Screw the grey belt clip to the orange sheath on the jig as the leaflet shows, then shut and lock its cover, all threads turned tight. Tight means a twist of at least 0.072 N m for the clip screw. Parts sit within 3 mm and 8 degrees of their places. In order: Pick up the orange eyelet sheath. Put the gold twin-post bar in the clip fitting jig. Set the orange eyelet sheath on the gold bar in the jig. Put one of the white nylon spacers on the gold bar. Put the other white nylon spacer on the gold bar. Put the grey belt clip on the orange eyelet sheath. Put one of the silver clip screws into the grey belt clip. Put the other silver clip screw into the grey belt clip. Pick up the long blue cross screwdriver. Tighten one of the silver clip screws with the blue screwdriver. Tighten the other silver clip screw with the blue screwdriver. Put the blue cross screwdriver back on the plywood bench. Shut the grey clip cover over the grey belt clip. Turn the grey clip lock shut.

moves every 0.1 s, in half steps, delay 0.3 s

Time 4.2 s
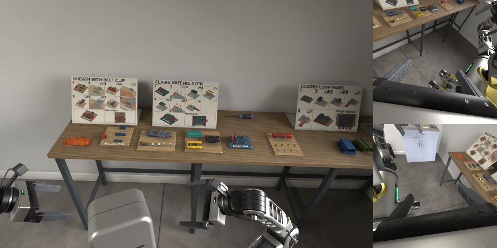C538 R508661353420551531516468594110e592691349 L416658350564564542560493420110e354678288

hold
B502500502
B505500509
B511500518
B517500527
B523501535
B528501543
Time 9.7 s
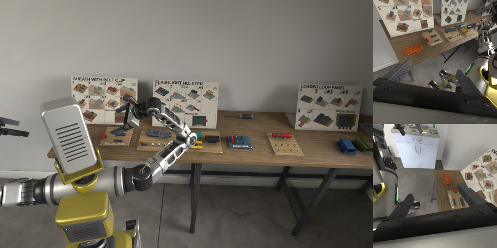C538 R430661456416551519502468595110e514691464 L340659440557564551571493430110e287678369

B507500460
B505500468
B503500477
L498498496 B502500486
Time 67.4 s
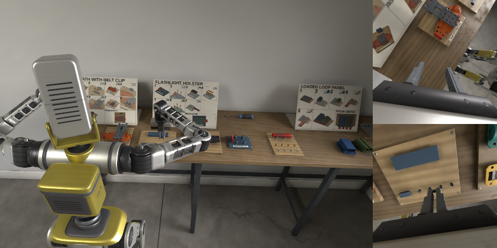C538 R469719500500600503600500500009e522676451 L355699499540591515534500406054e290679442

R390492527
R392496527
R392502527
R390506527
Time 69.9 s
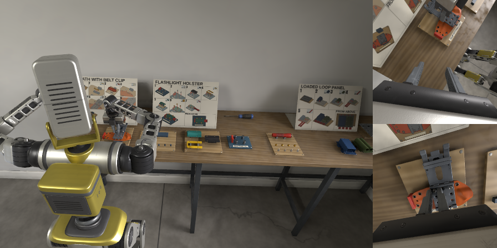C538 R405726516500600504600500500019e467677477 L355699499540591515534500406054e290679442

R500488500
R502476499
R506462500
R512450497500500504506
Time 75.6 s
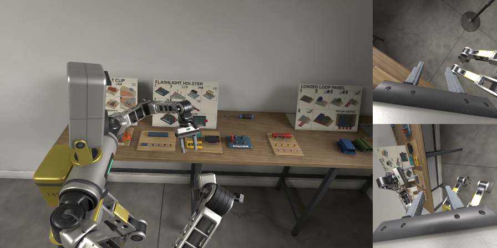C538 R520666368490570570510571430053e482673294 L517699447515591461406500466054e459679512

B500500457
B500500463
B500500468
R501500502 B500500474
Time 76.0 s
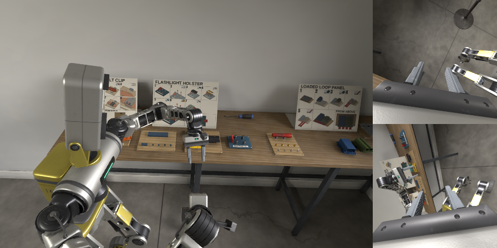C538 R516666353500570571501571430053e470673286 L523699433509591459402500479054e472679506

B500500480
B500500487
R501500502 L499500503 B500500493
B502500499
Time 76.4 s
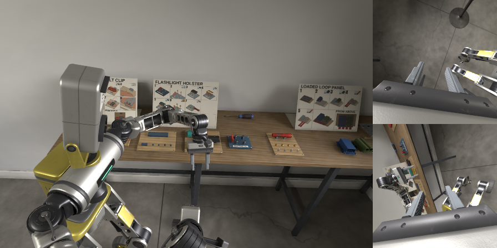C538 R512666344506570571494571430053e459673281 L526699423506591458401500487054e483679499

B507500505
B516500511
B525500517
B533501522
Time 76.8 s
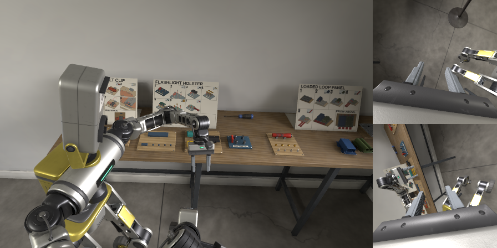C538 R512666343507571571493571430053e457673280 L527699421505591458401500489054e486679498

R503502501 B540501527
L501500502 B547501531
B553502535
B558502539
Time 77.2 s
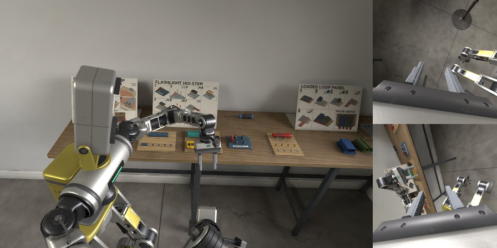C538 R528666346503571571498571429053e478673280 L538699425508591459402501482054e492679499

B563503543
B567503545
B569503547
B571503548
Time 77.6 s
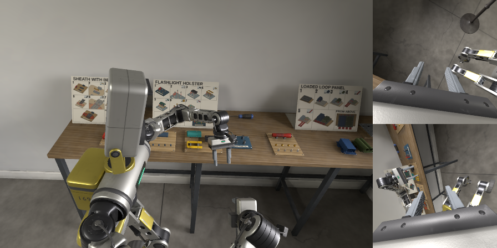C538 R552666354496571571505571430053e504673282 L554699433512591459404500473054e500679502

B572503549
B572503549
B570503548
B568503546
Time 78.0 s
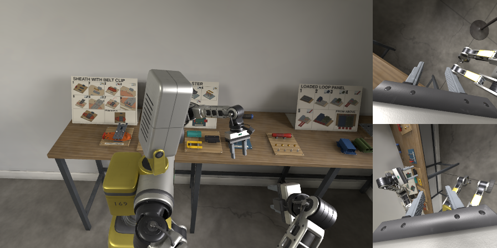C538 R590666371484571569516571431053e558673294 L579699450518591462409500458054e516679510

B565503544
B561503541
B556502538
B550501534
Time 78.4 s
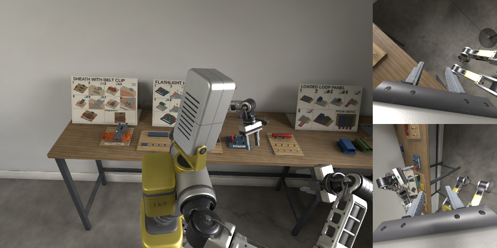C538 R617667388476571567524571434053e590673305 L597699465523591464415500447054e525679515

B543501529
B536501524
B529501520
B521500514
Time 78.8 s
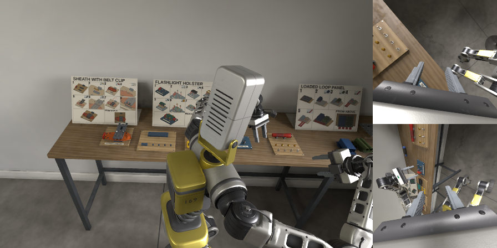C538 R641667407468571563532571437053e628673325 L612699481527591467422500438054e536679524

B512500508
R498498496 L499498498
hold
hold
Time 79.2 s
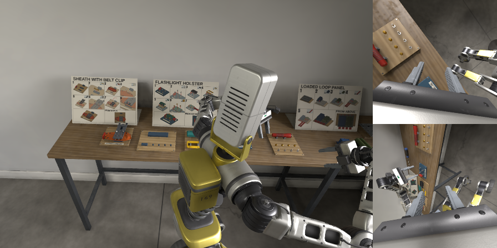C538 R649667415465571562535571438053e640673332 L617699488528591468425500434054e539679528

hold
hold
hold
L502502514500496500500
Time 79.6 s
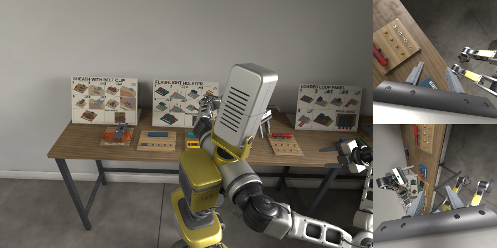C538 R649666415466571562535571439053e640673332 L616699488528591468425500434054e539679528

L505506533503492501500
L509510563504484500500
L510514589506478500500
L513518611507474501500
L512520620507472501500
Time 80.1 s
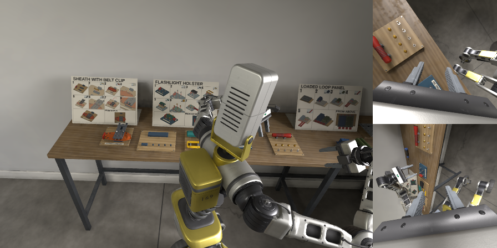C538 R649666415466571562535571439053e640673332 L617700495530591472429501430054e537678528

L507524624509468501500
L500526623509468501497
L494528623509468501500
L491532622509468501500
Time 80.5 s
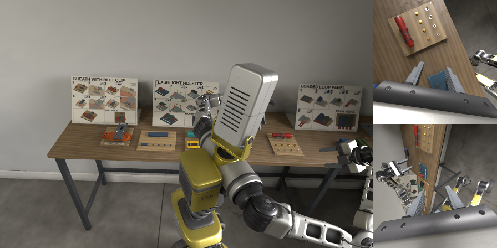C538 R649666415466571562535571439053e640673332 L620704516533592481442504418054e534677528

L485534618510468503500
L480534616510470503495
L475536614509470501500
L471538609509470501497
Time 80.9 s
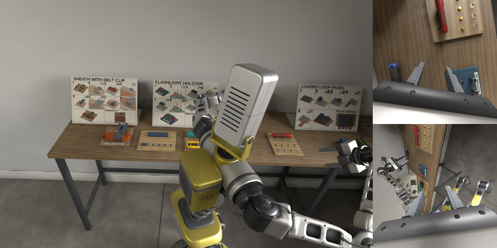C538 R649666415466571562535571439053e640673332 L617711545535594496465509407051e531677528

L468536602509470501500
L469534588509474501500
L476526564506482500500
L485518538504488500500
